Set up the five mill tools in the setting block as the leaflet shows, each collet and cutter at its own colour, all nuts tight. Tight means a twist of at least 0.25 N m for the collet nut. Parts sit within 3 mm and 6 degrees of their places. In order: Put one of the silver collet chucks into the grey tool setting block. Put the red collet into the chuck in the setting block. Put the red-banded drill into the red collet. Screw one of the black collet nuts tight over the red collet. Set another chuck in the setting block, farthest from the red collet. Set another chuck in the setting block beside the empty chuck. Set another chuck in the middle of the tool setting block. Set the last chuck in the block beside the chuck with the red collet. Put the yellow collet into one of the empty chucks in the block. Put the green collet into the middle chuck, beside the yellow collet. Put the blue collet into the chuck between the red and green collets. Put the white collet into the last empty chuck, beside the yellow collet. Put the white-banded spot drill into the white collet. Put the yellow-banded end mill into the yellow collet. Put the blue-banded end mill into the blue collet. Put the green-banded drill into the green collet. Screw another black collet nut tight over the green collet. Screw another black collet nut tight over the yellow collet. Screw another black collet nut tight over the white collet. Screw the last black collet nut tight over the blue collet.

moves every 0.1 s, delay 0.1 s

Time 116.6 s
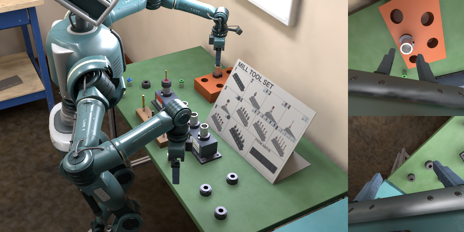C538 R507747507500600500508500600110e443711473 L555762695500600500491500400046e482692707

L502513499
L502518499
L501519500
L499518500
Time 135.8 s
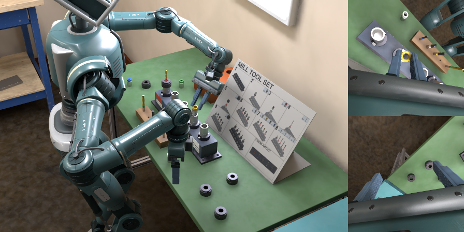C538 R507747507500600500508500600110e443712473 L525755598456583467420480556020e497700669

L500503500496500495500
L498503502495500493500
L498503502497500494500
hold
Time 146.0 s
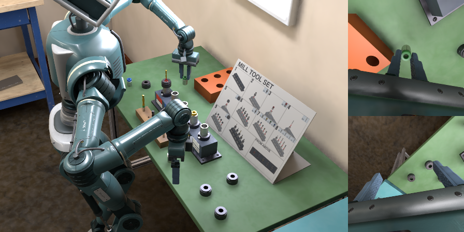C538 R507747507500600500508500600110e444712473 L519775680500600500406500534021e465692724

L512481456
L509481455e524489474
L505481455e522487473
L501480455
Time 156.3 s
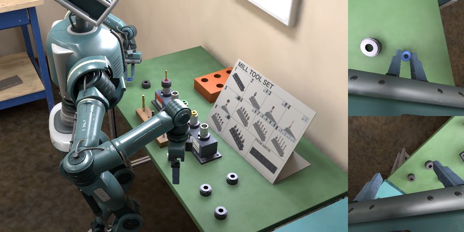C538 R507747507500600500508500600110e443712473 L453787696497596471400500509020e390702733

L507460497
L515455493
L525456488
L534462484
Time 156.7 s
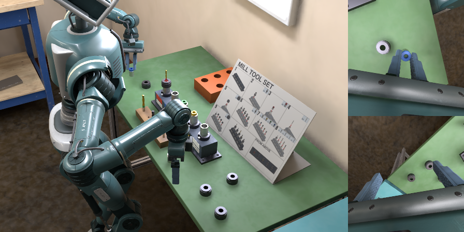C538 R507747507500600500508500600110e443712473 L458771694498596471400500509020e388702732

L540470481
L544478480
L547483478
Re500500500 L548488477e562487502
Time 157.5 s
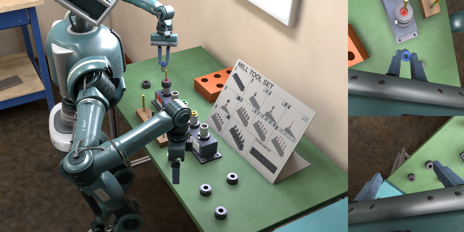C538 R507747507500600499508501600110e443712473 L496754674497596471400499509020e436695737

L533491461e549490479
L521492454e543489478
L509493450e537489477
L500497450
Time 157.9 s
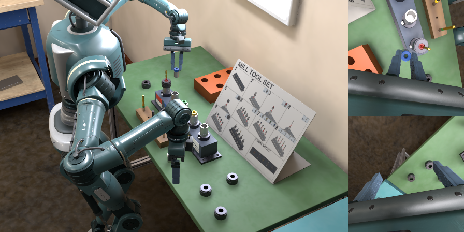C538 R507747507500600499508501600110e443711473 L508750655497596471400499509020e458691728

L494502453
L494509466
L496514481
L498510492
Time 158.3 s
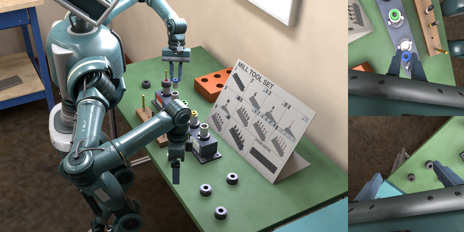C538 R507747507500600500508500600110e444712473 L507752638497596471400500509020e470689719

L499503498
hold
hold
L501501498501500508500
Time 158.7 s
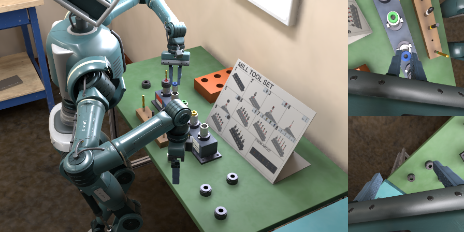C538 R507747507500600500508500600110e444712473 L506754636497595470400500509020e472691718

L502502495501500515500
L503503496501500514500
L502504499501500509500
L500504500
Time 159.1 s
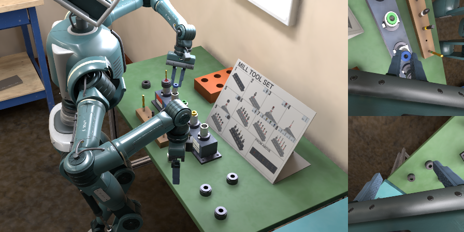C538 R507747507500600500508500600110e444712473 L507755635480594472402482509020e476692714

L500503500
L501502500
L502502500
L503502500
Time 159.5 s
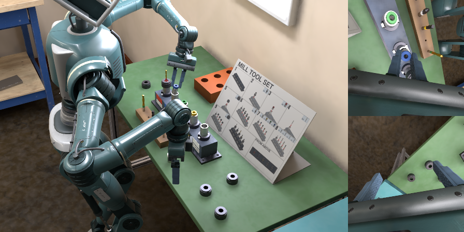C538 R507747507500600500508500600110e444712473 L507756635479593472402480509020e478693712

L502502501500500497500
L500501501500500494500
L498500500499500491500
L498500500499500494500
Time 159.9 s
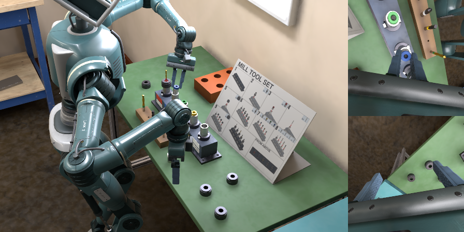C538 R507747507500600500508500600110e444712473 L507757635484595471401486509020e477693713

hold
hold
L498500500500500495500
L496501500500500490500
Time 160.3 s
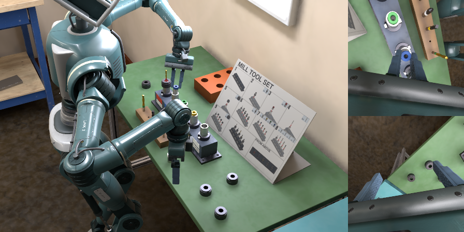C538 R507747507500600500508500600110e444712473 L507757635489595471401491509020e475693715

L496506500500500493500e495497505
L498511499e500502501
L499514499e502504499
L499513500
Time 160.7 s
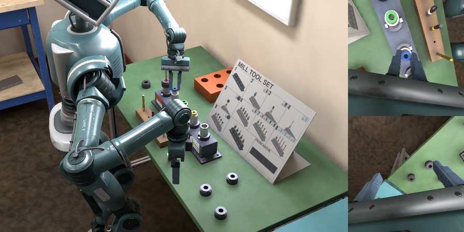C538 R507747507500600500508500600110e443712473 L506761635497596471400499509020e474692716

L499507500
hold
hold
L499501500500500500514
hold
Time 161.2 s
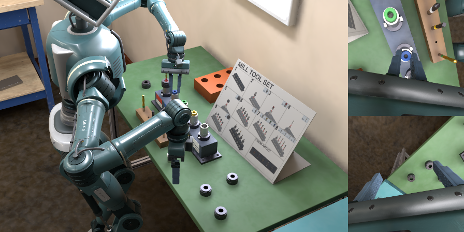C538 R507747507500600500508500600110e443712473 L506763635497596471400500509020e474694716

hold
hold
R500501502500500500460 L501499500
R499505510500500500460 L501494500
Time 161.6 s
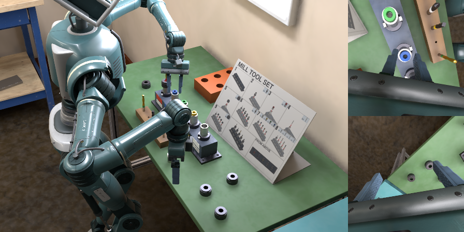C538 R507747507500600500508500600110e443712473 L506763635497596471400500509034e474694716

R498510521500500500460 L500487500500500499500
R497515534500500500460 L499474503501500499500
R495520544500500500460 L497462508503500500500
R495522549500500500460 L492459517503500500500
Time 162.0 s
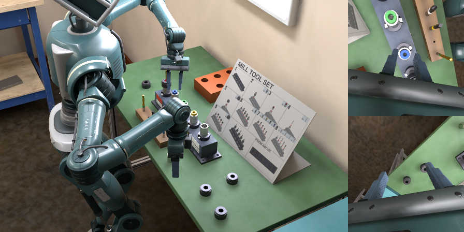C538 R506751516500600499508501600078e447709472 L506757635498596472400500509034e473691717

R496523550 L487463526503500500500
R495523551501501500500 L482472535504500500500
R495523550 L479482541504500500500e462493524
R495524550e560479524 L477491544504500500500
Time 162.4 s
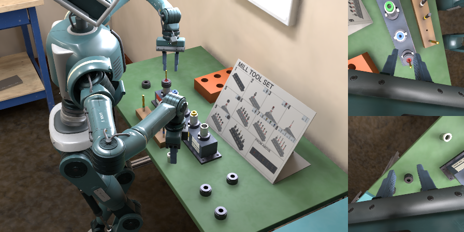C538 R504761537500600499508501600042e464701475 L500741646499597477400501509034e463684724

R495526549e564480534 L476498546504500500500
R496527546e560490540 L476504546504500501500
R496529543 L476506546504500501500
R497526531 L477506545504500500500
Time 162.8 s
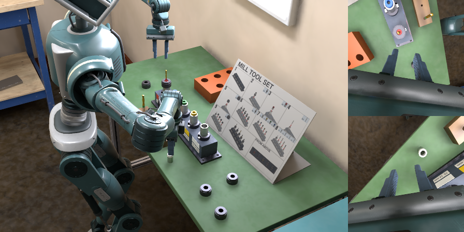C538 R502773558499600499509501600038e492694488 L490740666499598482400500509034e443686734

R498521519 L476506546505500500500
R500511508 L476506545505501500500
L476506546504500500500
L476506546504500500500
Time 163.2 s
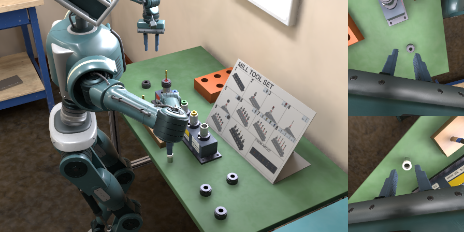C538 R501781568499600500509500600038e503697499 L480742686500599488400501509034e421694739

R500500500 L477506546505500500500
L477506547505500500500
L477506546504500500500e462518488
L477506544504500500500e468518487
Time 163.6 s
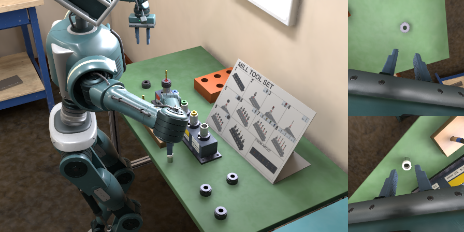C538 R501781568500600500509500600038e503697499 L469745706500600493400501509034e400702736

L479505542504500500500
L484504533504500501500
L489503523503500501500
L494502512
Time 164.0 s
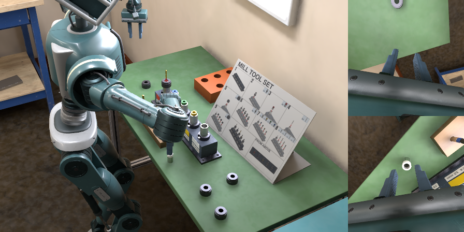C538 R501781568500600500509500600038e503697499 L460747723500600498400500509034e387708731

L498501504
hold
hold
hold
hold
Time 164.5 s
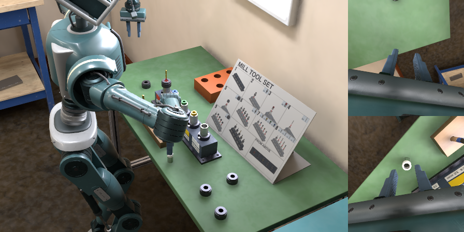C538 R501781568500600500509500600038e503697499 L459747726500600500400500509034e386709731

R501508500
R501515500
R501517501
R500516501
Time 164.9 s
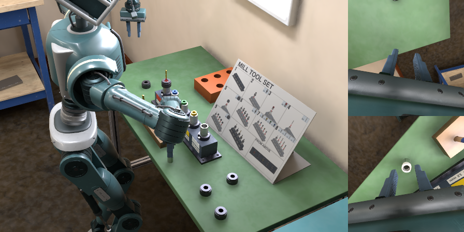C538 R501786568499600500509500600038e503698500 L459747726500600500400500509034e386709731

R500511500e500511501
R500505500e497511497
hold
hold
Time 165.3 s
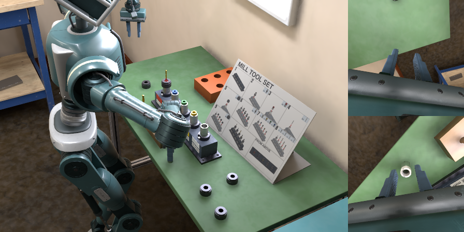C538 R501790568499600500509500600038e504703500 L459747726500600500400500509034e386709731

hold
R500500500500500499472
hold
hold
hold
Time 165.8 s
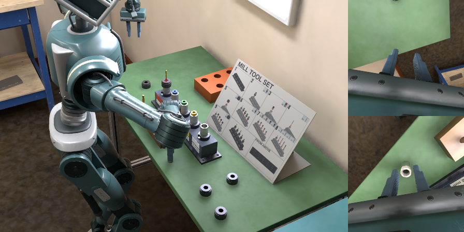C538 R501790568501600500509500600027e504703500 L459747726500600500400500509034e386709731

hold
hold
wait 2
R500497500
R500492500
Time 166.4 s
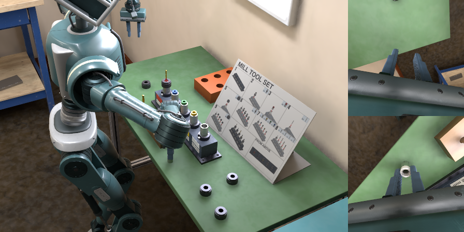C538 R501789568500600500509500600020e504703500 L459747726500600500400500509034e386709731

R502477501
R504463502500501501500
R508455503
R513454506
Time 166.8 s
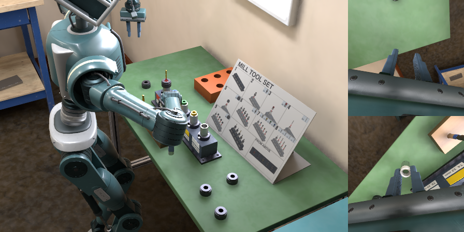C538 R503777568500600500509500600020e502699498 L459747726500600500400500509034e386709731

R521456509
R528461512e506479511
R535470516e511481517
R540477518
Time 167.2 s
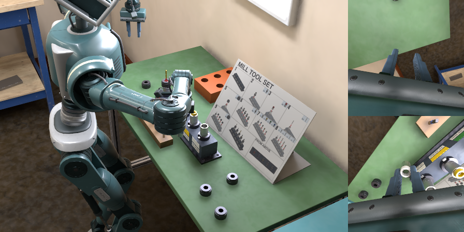C538 R513759572500600500509500600020e502690499 L459747726500600500400500509034e386709731

R542485518
R539492517
R528502513
R517509507
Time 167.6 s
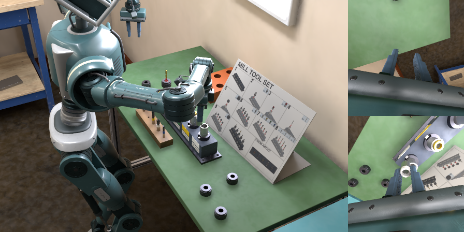C538 R530754580499600500509500600020e508686509 L459747726500600500400500509034e386709731

R508508502
hold
R500500500
hold
R500500500501500500500
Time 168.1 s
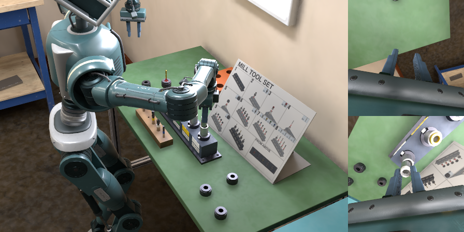C538 R533756581500600500509500600020e510688511 L459747726500600500400500509034e386709731

R501500502508500500500
R502501502514500499500
R502502500513500498500
R500503499509500499500
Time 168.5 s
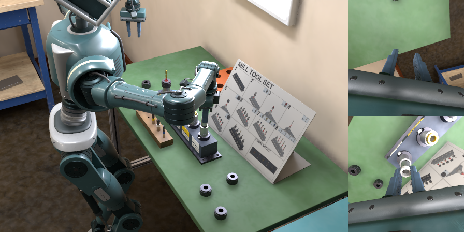C538 R533757582500599511509489599020e508690506 L459747726500600500400500509034e386709731

R500503500505500500500
R500504500502500500500
R500503499
R499502498
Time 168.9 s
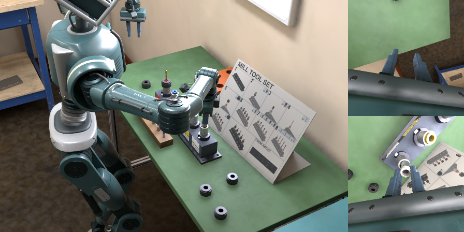C538 R533758582501598520509480598020e505692502 L459747726500600500400500509034e386709731

R499501498499500500500
R500501498497500500500
R500501500494500501500e507493511
R500501502491500501500
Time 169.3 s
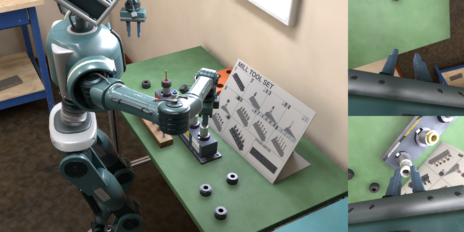C538 R533759581501598518509482598020e505692502 L459747726500600500400500509034e386709731

hold
R500500500498500500500
hold
hold
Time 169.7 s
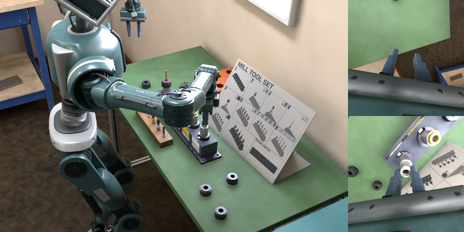C538 R533759581501600510509490599020e508690507 L459747726500600500400500509034e386709731

R500500502494500501500
R501502503490500501500
R501507502492500501500
R500512501
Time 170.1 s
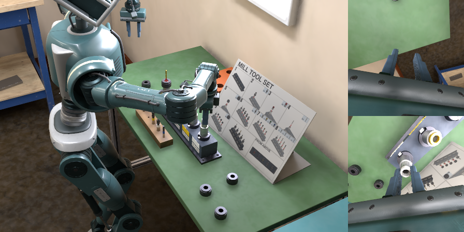C538 R533759582500600502509498600020e511689511 L459747726500600500400500509034e386709731

R500514500
R500513500
R500508500
hold
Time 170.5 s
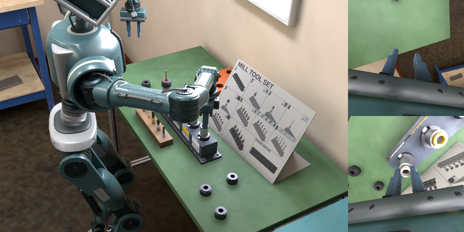C538 R533765582499600500509500600020e512691513 L459747726500600500400500509034e386709731

hold
R500501500
R500500500500500500514
hold
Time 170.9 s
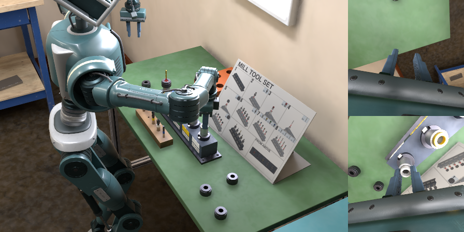C538 R533765582499600500510500600021e512691513 L459747726500600500400500509034e386709731

hold
hold
R500498500
R500494500
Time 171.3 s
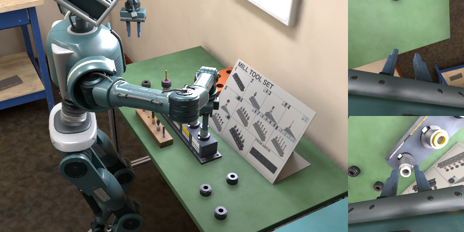C538 R533765582499600500510500600034e512691513 L459747726500600500400500509034e386709731

R498489501
R486484507500502500497
R473480514500504500500
R462485519500506500500e503487511
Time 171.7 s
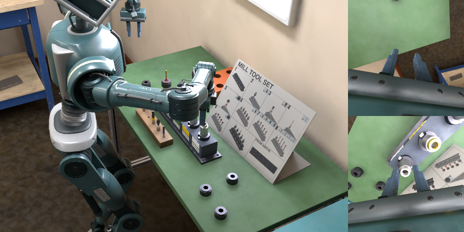C538 R529759584500600500512500599031e512689513 L459747726500600500400500509034e386709731

R455492523500507500500
R454498524500506500500
R454501524500506501500
R454506523500506501500
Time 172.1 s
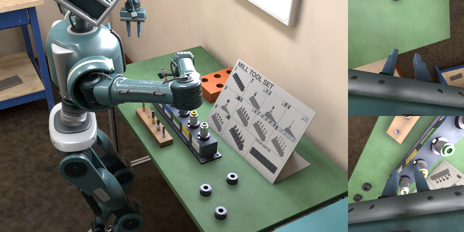C538 R510756594500600500521500598031e514685520 L459747726500600500400500509034e386709731

R455512522500506500500
R462522519500506500500e510505538
R470529515500506500500
R481528509500505501500
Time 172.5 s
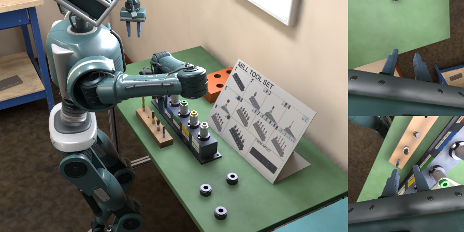C538 R493763603500600499530501596031e519685535 L459747726500600500400500509034e386709731

R492522504501504501500
R498513501
hold
hold
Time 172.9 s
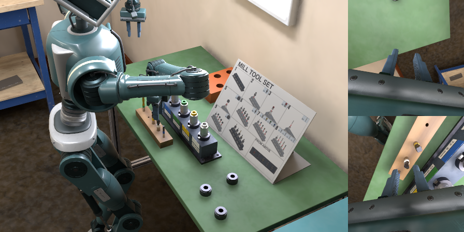C538 R489771605499600500534500594031e521691541 L459747726500600500400500509034e386709731

hold
R500507500
R499514501
R499519501
R500520501
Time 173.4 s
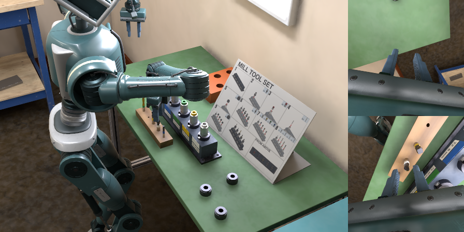C538 R489774605499600500534500594031e521693542 L459747726500600500400500509034e386709731

R501519500
R500515500
R500510500
R500505500
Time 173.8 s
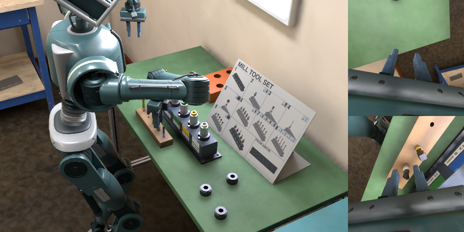C538 R489782605499600500534500594031e521699544 L459747726500600500400500509034e386709731

R500502500
hold
R500500500500500500469
hold
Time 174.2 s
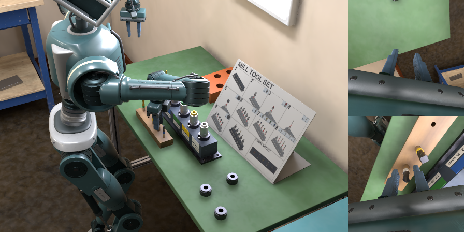C538 R489784605499600500534500594031e521700544 L459747726500600500400500509034e386709731

hold
hold
hold
hold
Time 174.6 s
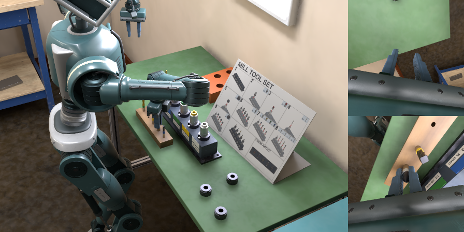C538 R489784605499600500534500594013e521700544 L459747726500600500400500509034e386709731

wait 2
R500495500
R500489500
R500482500
R502477499
